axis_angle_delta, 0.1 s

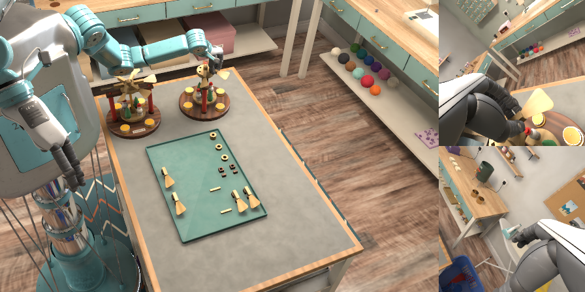R 440 -115 615, 0 0 -100, 100 -8 0, 96, tips 15 -12 123, 21 106 124, 4 106 125. L 108 729 204, -1 6 -100, 18 -98 -6, 8, tips 15 -35 124, 24 -58 126, 6 -58 125. Base. Camera 966 -324 1208, -42 54 -73, 76 65 4

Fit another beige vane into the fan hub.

right position: 0.0 0.0 0.0
left position: -0.1 0.1 -0.7; rotation: 0.14 -0.97 -0.21 0.2; gripper: 0.0; thumb: -0.1 -0.7 -0.2; index: 0.0 0.3 -0.1; middle: 0.1 0.4 -0.1
base: 0.0 0.0 0.0
